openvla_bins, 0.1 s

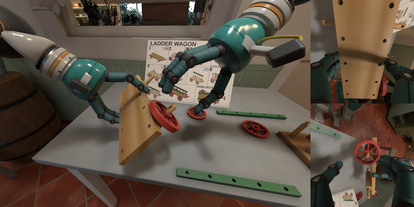R 63 -13 214, -63 71 31, -74 -41 -54, 94, tips 0 -56 146, 12 55 147, -12 55 147. L -69 3 286, 69 47 56, 68 -68 -27, 98, tips 0 59 146, 12 -56 147, -12 -56 147. Base. Head -3 36. Camera 1048, 0 -81 -58

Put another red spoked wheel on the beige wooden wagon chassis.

138 126 143 131 134 118 190 128 128 128 128 128 128 128 128 128 128 128 128 128 128 128 167 128 128 128 128 128 128 128 128 128 128 128 128 128 128
